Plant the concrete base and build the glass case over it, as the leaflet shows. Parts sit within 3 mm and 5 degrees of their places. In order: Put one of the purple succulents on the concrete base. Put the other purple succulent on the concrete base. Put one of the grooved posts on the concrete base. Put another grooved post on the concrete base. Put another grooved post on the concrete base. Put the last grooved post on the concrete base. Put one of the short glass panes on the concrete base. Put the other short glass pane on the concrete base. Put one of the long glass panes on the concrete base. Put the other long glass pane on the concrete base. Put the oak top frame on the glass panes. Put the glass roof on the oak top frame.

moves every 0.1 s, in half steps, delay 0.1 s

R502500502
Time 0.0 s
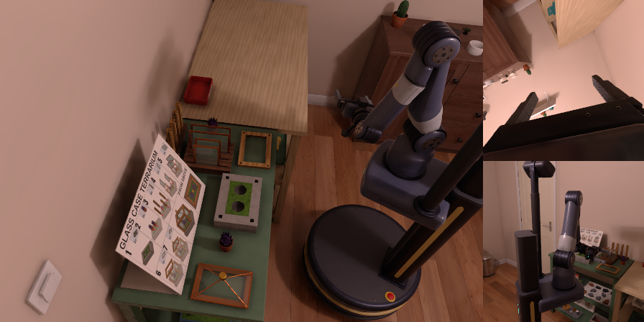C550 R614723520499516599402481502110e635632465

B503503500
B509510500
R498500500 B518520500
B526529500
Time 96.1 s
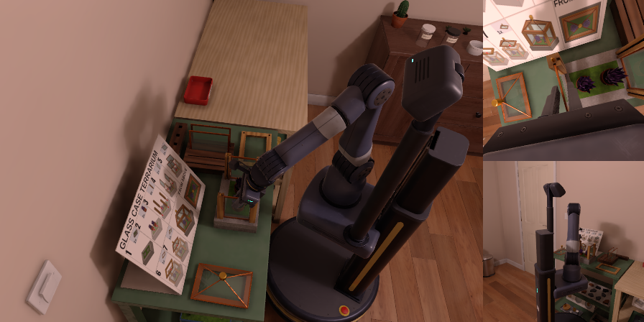C550 R506749411461592505513500599018e593651444

R506438506
R502432516499500498500
R492438550498500494500
R483452583499500490504
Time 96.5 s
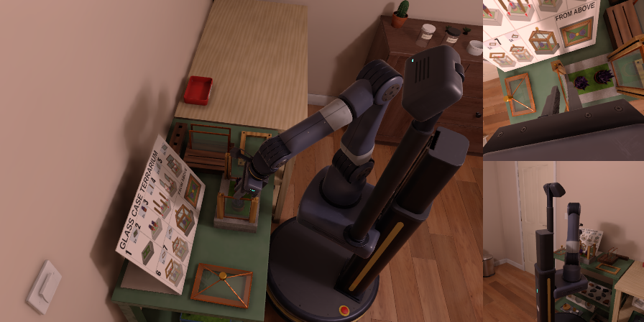C550 R506735415462592504512501599018e600650448

R476472600498500488500
R473488603498500488500
R472498607500500487500
R473504609499500485500
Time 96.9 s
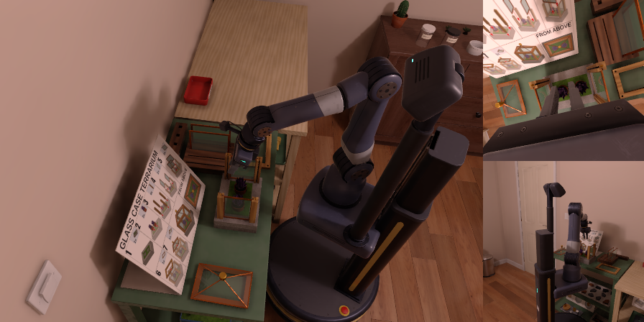C550 R500732437471596502512502599022e597650450

R472508606498498484500
R472512606498498484500
R472516606499500485500
R472518606499500485500
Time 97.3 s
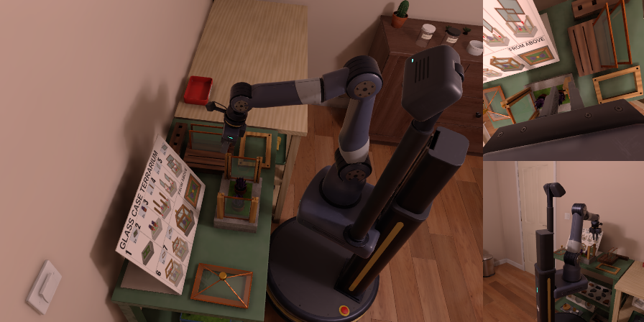C550 R493734460482598499511503599022e585653454

R471522604498500484500
R472524601499500485500
R472528601498500488500
R474532600498500488500
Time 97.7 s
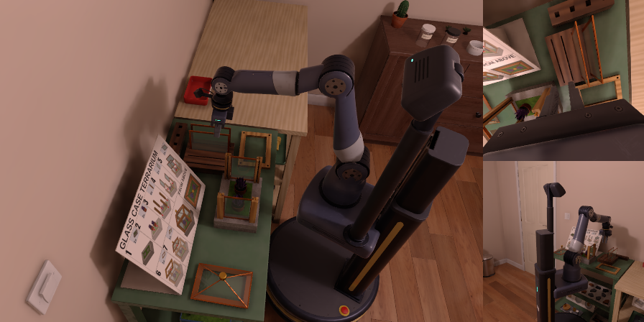C550 R486740482493600497511503599022e570659463

R475536592500500489500
R478536582501500491500
R485530559
R492522537499500498500
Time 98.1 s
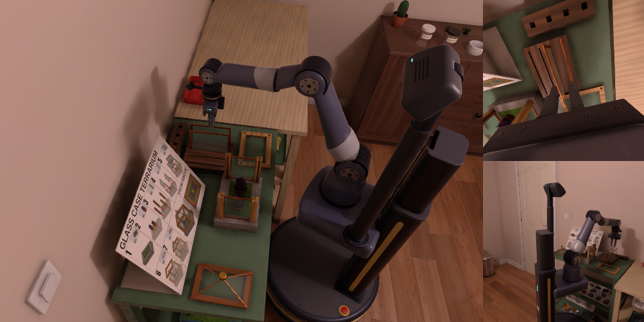C550 R481747499500600497511503599022e559667472

R497510516
hold
R502498499
hold
hold
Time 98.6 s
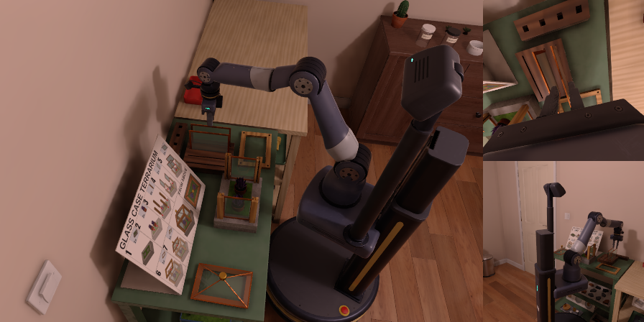C550 R480749501500600496511504599022e557668473

hold
R504498499
hold
hold
R502498499
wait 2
R503516501
R503536501502502499500
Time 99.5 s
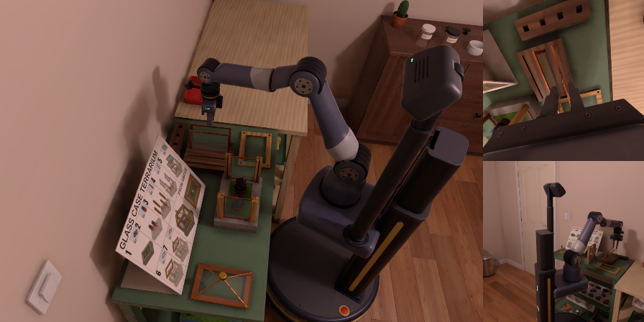C550 R480749501500600497511503599022e557668473

R502548499
R501548497
R502540499
R503524501
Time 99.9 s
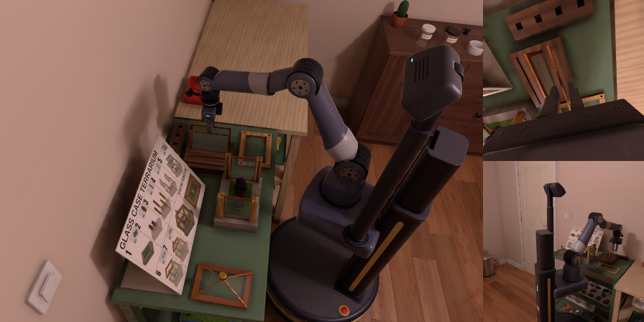C550 R480759501501600497512503599022e554670474

R503510501
hold
R502498499
R502498499500500500478
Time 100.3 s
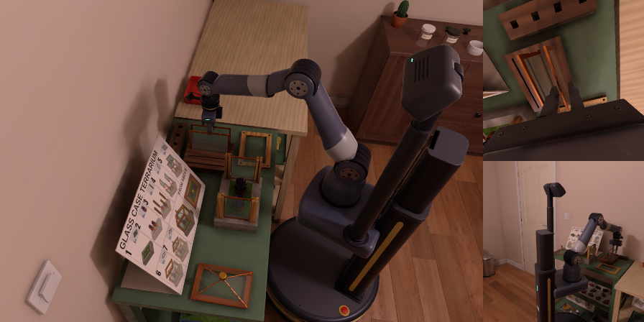C550 R480762501500600497512503599022e554671474

hold
hold
hold
hold
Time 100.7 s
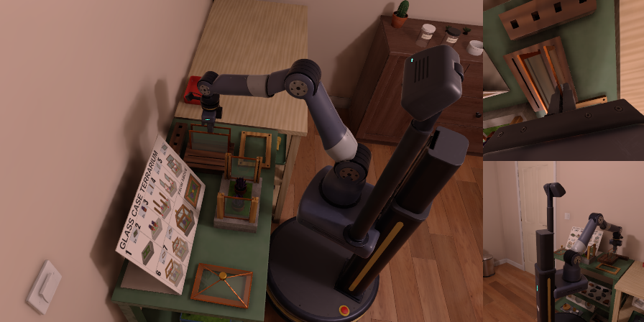C550 R480762501501600497512503599003e554671474

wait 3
R503482501
R503464501
R503454501
R503452501500498500500
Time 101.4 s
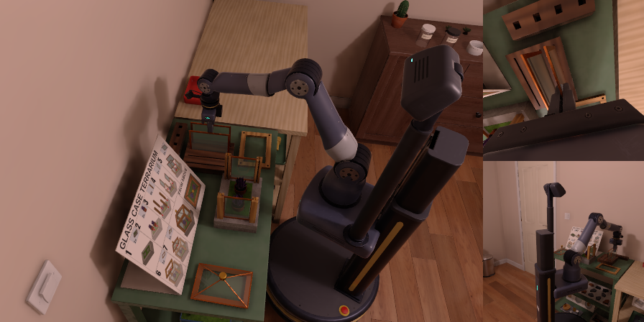C550 R480757501501600497512503599003e555669473

R501440504501492502500
R503428503501486502500
R503408503500474500500
R503392501500464500500
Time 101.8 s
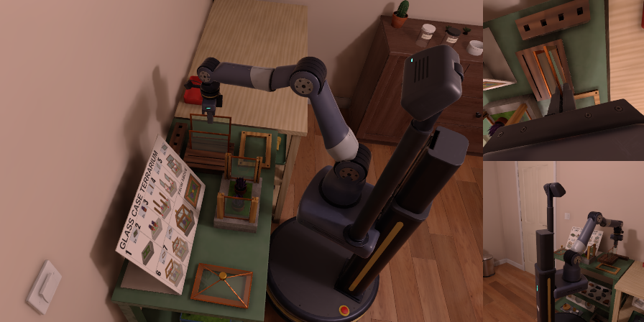C550 R480744502500600497503503600003e558667472

R504386499500456500500
R507392489502452499500
R510406462502448499500
R515428435500446500500
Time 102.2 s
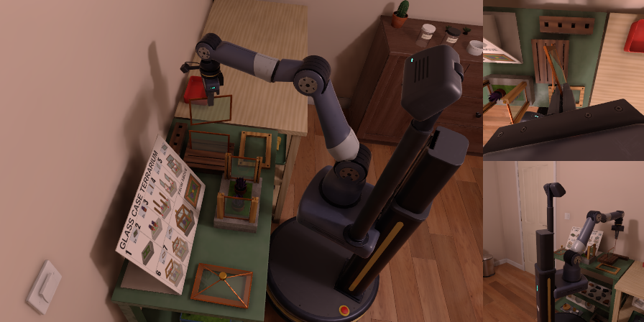C550 R481720500501600498470502595003e561665470

R520458414500446500500
R524484407500448500500
R523494403501446502500
R524496400501446502500
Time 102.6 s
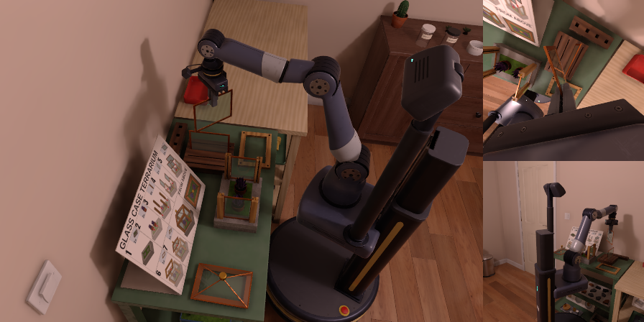C550 R485713481501600499434502575003e569659461

R525498398500446500500
R524498396498446501500
R526498393498448501500
R526498395500454500500
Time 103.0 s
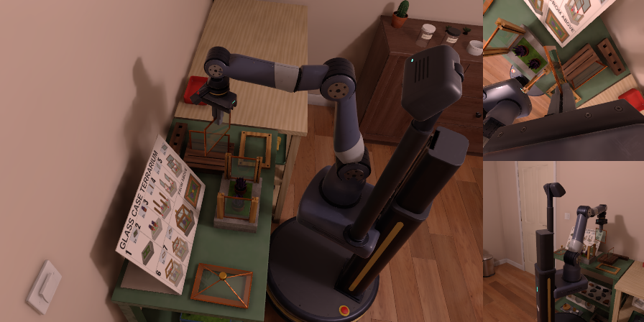C550 R490713459500600499410501543003e576655453

R523500398500460500500
R520500408498468501500
R516502431498478501500
R512502455498488501500
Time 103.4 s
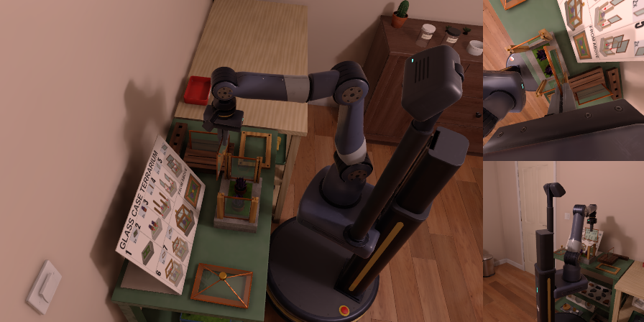C550 R495713438500600500401500516003e580654448

R508502480499494498500
hold
hold
hold
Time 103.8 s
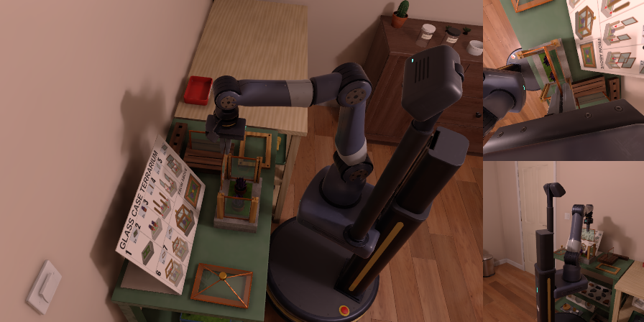C550 R496714433501600500401501512003e580654448

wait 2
R501498504
hold
R501498504
hold
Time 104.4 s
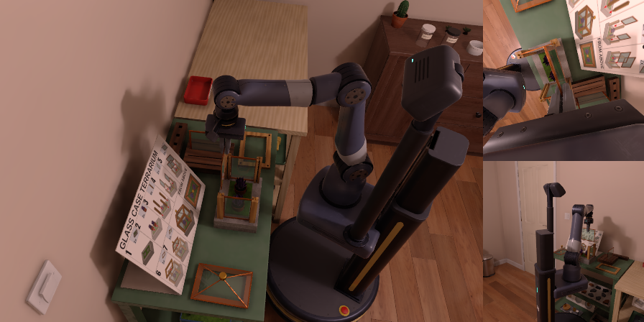C550 R496714434501600500401501512003e580654448

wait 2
R503500501
R504504499
R504508499
R502508499501500502500
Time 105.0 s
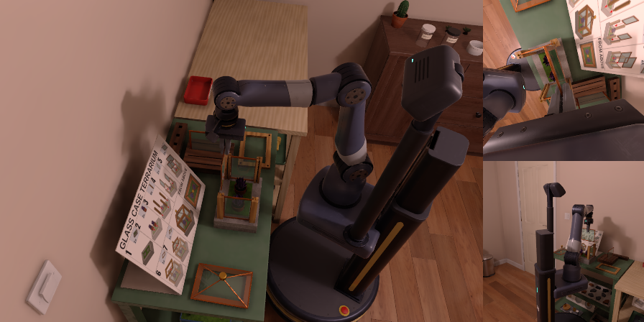C550 R496715434501600500401501512003e580654448

R502508499
R504508499
R504508501
R503508501
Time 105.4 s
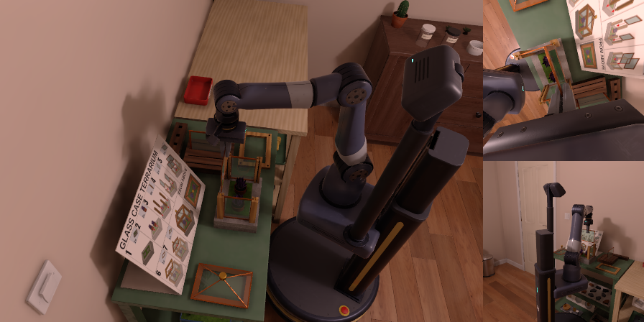C550 R496717433500600500401500512003e580654447

R501508502
R501510502
R503508501
R503508501
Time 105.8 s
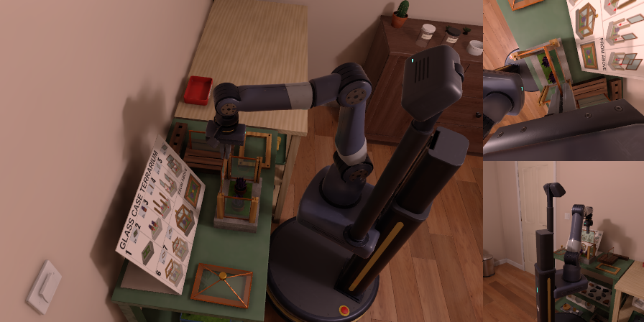C550 R496720433500600500401501512003e580654447

R503506501
hold
hold
hold
R503518501
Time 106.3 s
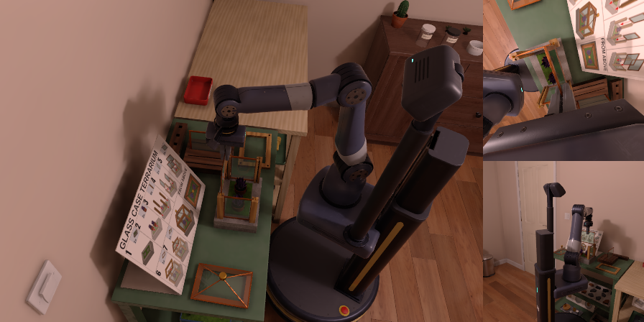C550 R496721433500600500401500512003e580654447

R503540501
R503552501
R503554501
R503554501
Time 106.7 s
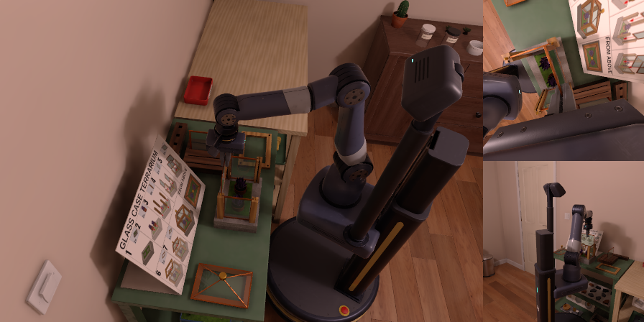C550 R496731433500600500401500512003e579655447

R503556501
R503556501
R500554500
R500546500
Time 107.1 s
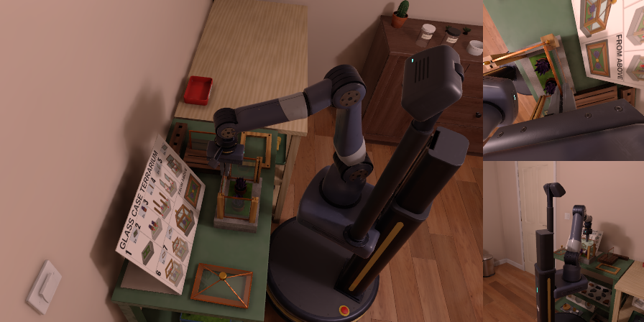C550 R496744433500600500401500513003e575656447

R503536501
R504526501
R503516501
R503508501
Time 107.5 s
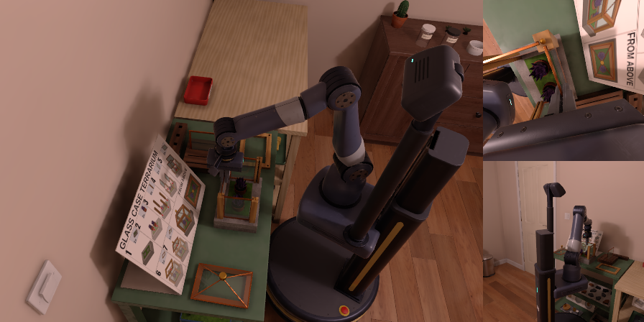C550 R496750433500600500401500513003e573657446

hold
hold
R503498501
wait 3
R501498502500500500515
hold
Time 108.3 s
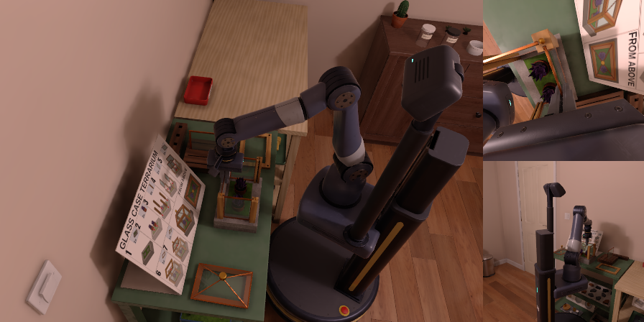C550 R496751433500600500401500513006e573657446

hold
R503500501
hold
hold
R503476501
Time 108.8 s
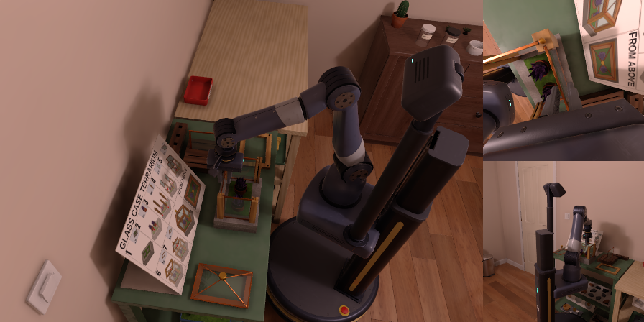C550 R496751433500600500401500513018e573657446

R501452504
R500436511500508500500
R496434525500518500500
R489452553500534500500
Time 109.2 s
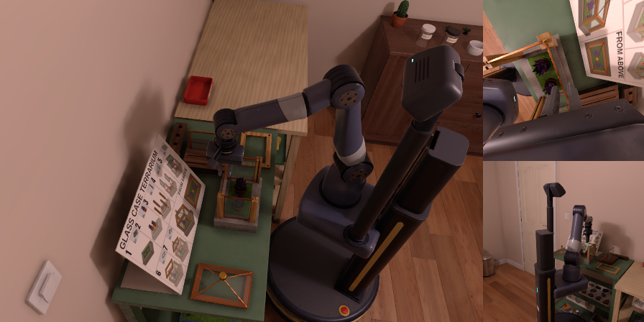C550 R496739435500600500402500519018e577655448

R483474576499548498504
R480492581499554498500
R483500576499556498500
R484504569500554500500
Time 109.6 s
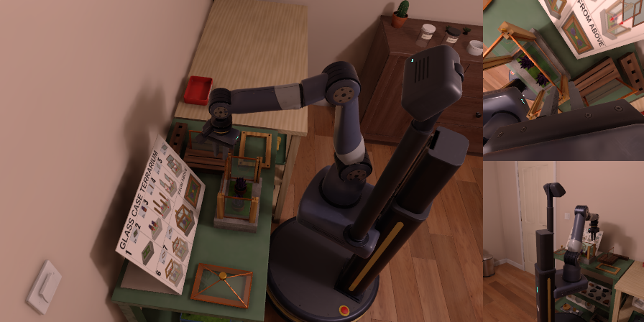C550 R491736451502600499416502554022e573656452

R484508567500554500500
R485510565500556500500
R484512563500554500500
R484512563498554501500
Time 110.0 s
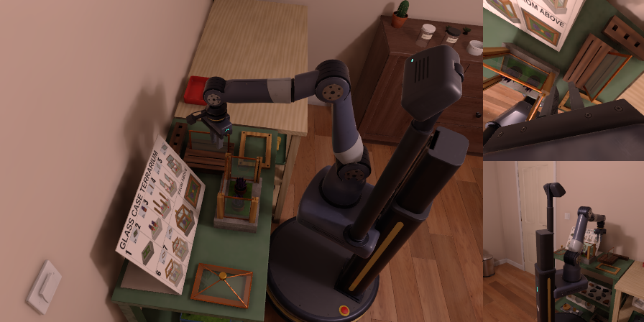C550 R487738466502600498445502584022e569659457

R484516563498554501500
R485518565500554500500
R484522567500554500500
R482528574500552500500
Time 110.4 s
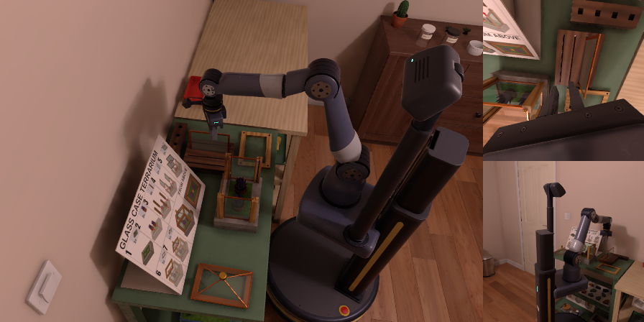C550 R483742480501600497483504599022e563662463

R481530572500548500500
R486528556501534502500
R494522536501520502500
R498510518
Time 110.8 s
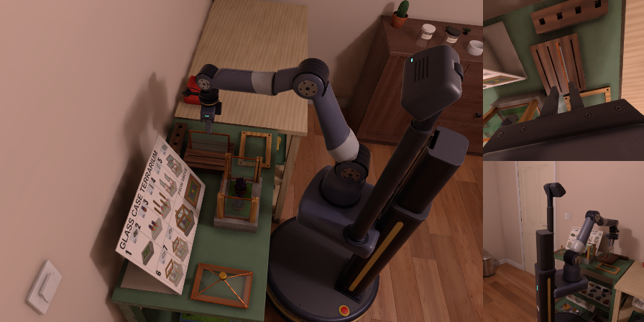C550 R480748492500600496510504599022e558666469

R500502506500502500500
hold
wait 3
R504498499
hold
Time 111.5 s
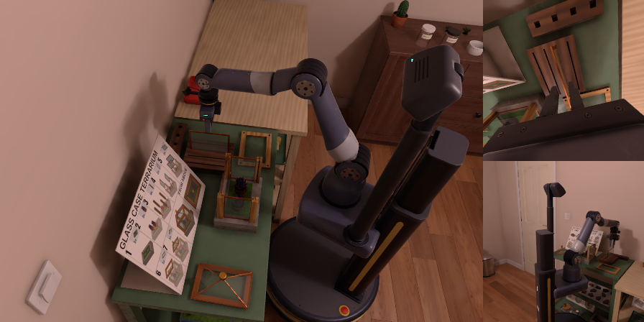C550 R479749492500600496511504599022e558667469

hold
R502498499
hold
R502502499
R502518499
R502534499500502500500
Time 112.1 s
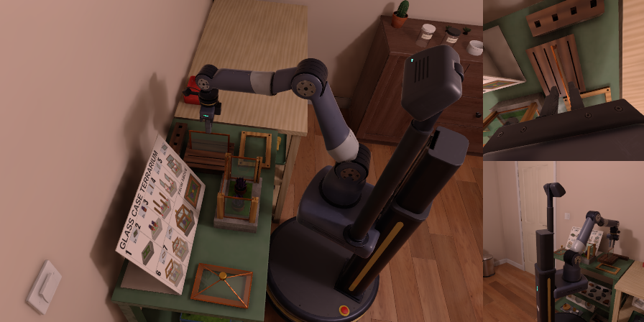C550 R479751492500600496511504599022e557667469

R502546499
R502548499
R502538499
R503524501
